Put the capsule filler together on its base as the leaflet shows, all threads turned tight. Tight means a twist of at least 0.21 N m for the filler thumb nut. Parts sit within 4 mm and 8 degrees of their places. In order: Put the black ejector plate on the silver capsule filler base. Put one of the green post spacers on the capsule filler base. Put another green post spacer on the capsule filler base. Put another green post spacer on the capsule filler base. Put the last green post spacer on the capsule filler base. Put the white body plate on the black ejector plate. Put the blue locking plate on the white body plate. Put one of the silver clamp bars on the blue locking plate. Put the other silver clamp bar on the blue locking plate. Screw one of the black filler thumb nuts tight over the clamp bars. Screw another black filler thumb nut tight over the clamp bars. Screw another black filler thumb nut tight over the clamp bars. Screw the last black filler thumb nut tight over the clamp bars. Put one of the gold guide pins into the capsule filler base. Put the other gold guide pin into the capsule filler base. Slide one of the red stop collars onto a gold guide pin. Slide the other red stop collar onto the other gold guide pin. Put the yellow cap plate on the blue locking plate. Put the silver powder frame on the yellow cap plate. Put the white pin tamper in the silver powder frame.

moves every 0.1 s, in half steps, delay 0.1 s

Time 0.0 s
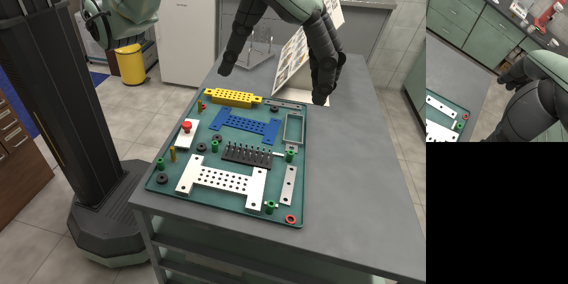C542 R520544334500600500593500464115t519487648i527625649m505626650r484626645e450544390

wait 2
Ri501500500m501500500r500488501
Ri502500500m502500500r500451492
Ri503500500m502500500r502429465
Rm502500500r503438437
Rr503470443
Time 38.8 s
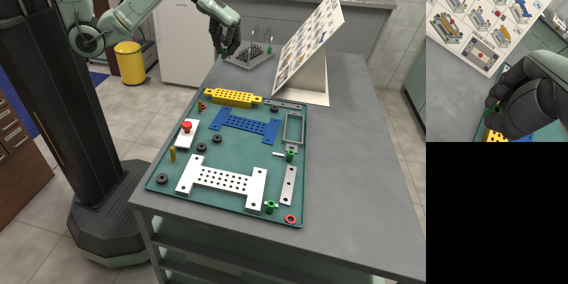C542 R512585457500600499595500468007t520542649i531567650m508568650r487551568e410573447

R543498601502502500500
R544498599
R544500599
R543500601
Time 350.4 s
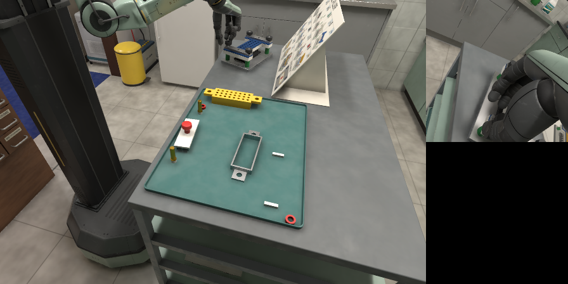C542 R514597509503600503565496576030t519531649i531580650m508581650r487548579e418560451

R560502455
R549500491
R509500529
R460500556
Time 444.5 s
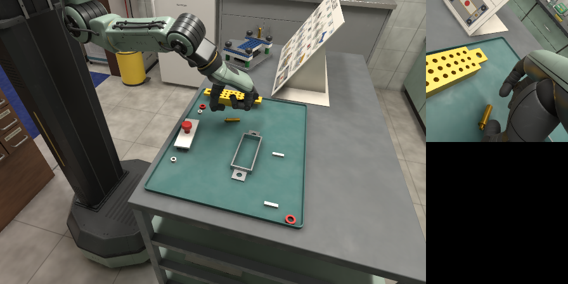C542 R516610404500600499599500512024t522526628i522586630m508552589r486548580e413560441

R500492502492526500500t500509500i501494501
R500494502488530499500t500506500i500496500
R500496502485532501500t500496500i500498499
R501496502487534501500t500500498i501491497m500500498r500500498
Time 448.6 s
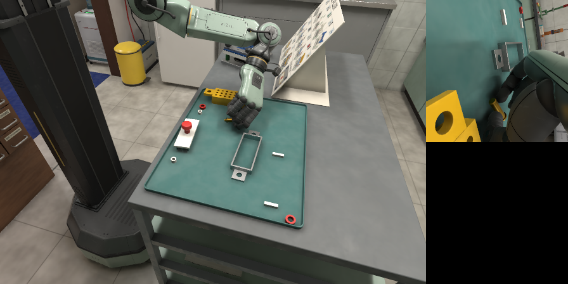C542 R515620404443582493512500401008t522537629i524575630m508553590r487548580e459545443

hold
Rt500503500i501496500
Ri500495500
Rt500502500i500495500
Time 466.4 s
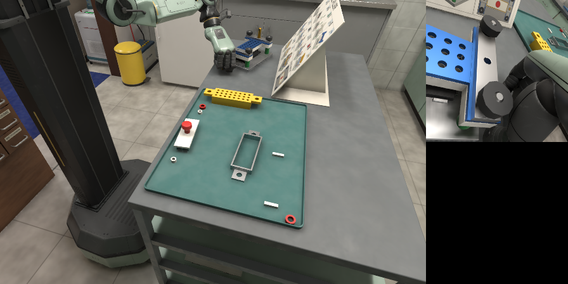C542 R514622491500600500545500411007t522537629i524575631m508553590r487548580e429556464

hold
R500502500
hold
R500502500
R500504500
Ri499501500
R500502500
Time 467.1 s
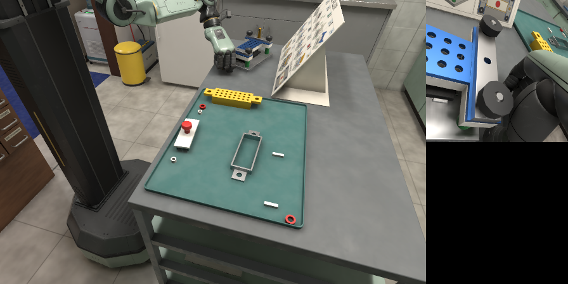C542 R514623491500600500545500411007t522537629i524575630m508553590r487548580e429556464

hold
Ri499502501
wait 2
Rt500503500i500498501
Rt500505500i501496501
hold
Rt500503500i501495500
Rt500502500i500495500
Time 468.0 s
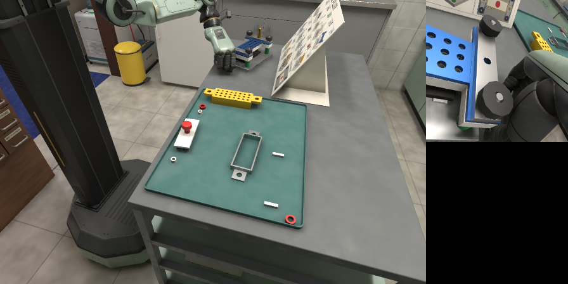C542 R514622491500600500545500411001t522542629i525571630m508553590r487548580e429556464

Rt500498500i500498500
Rt500500499m500500499r500500499
R498504500t500502498i500499499m500500496r500500496
hold
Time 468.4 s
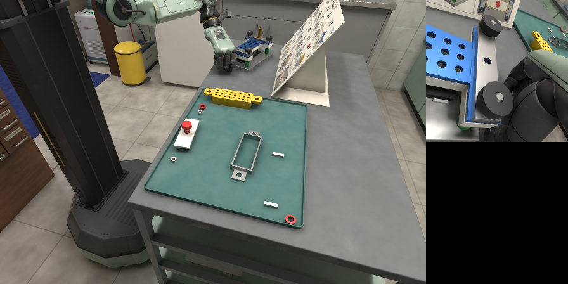C542 R514622491500600500545500411001t522541629i525569630m508553589r487548580e429556464

R500502500t500504498i500497499m500500496r500500496
Rm500500496r500500496
hold
Rt501503499m500500496r500500497
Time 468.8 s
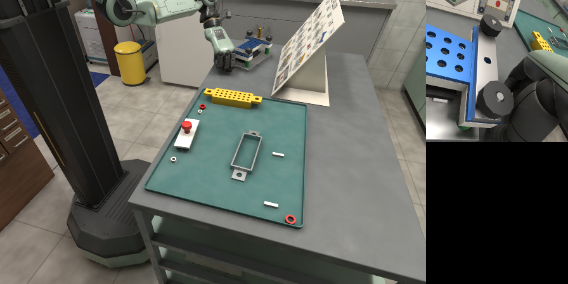C542 R514623491500600500545500411000t522542628i525569630m508553584r487548574e429556464

Rm500500496r500501497
hold
Rm500501497r500501498
R500504500
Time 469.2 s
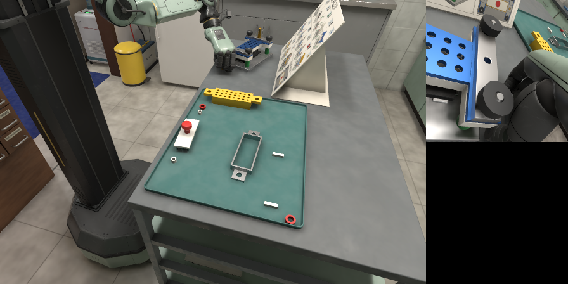C542 R514623491500600500545500411000t522542628i525569630m508553579r487549571e429556464

Rr500502499
R500506500
hold
hold
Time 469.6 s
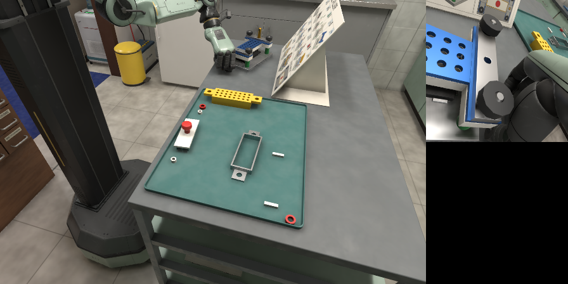C542 R514623491501600500545500411000t522542628i525568629m508554578r487551570e429556464

R500504502
R500502502
R498498500
R498496500
R500494500
R500490498
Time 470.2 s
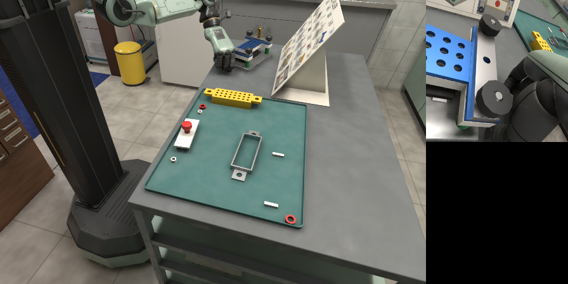C542 R514622491500600500545500411000t522542628i524569630m508554578r487551570e428556464

R500488498
R498490500t500503499
R498490500
R499490498
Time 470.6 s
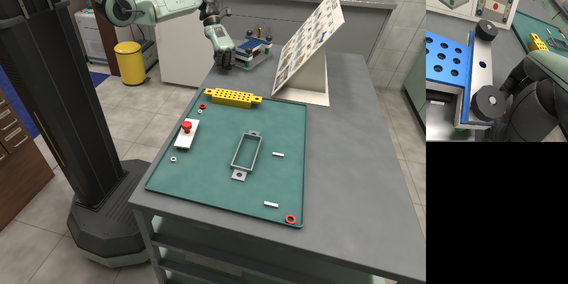C542 R514620490500600500545500411000t523543628i525568630m508554578r487551570e428556463

R500494498i500497499
hold
hold
Rt500504499i501495498m500500499r500500499
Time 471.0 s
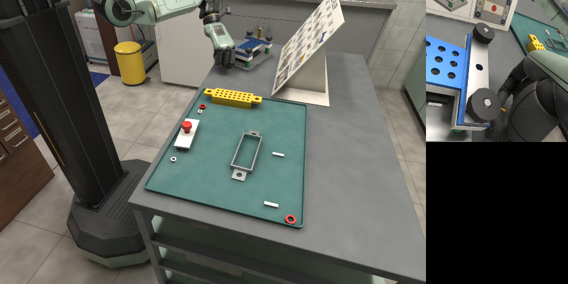C542 R514619490500600500545500411000t522543628i524568630m508554578r487551570e428557463

hold
Rt500505498m500500498r500501498
Rt501506498i501495498
Ri501494497
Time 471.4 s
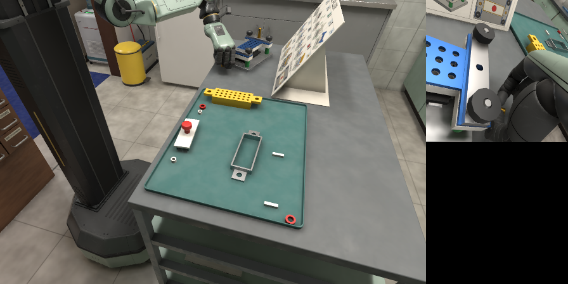C542 R514619490500600500545500411000t522543629i525568631m508554577r487551568e428557463

hold
hold
R495496495
R490494489
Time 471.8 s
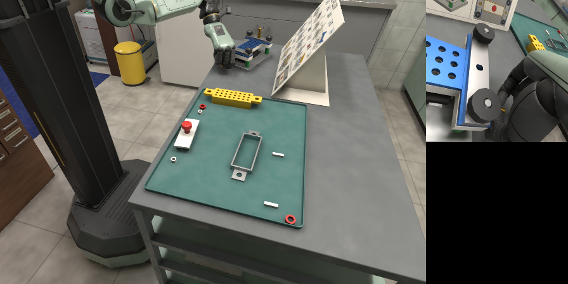C542 R514619490500600500545500411000t522543629i524568631m508554576r486552568e428557463

R489492487
R489492487
R489492487
R491494487
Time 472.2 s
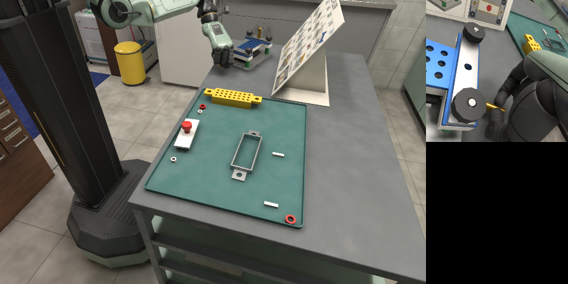C542 R512617488500600500545500411000t523543629i524568631m508554576r486552568e425557461

R496494493
hold
hold
hold
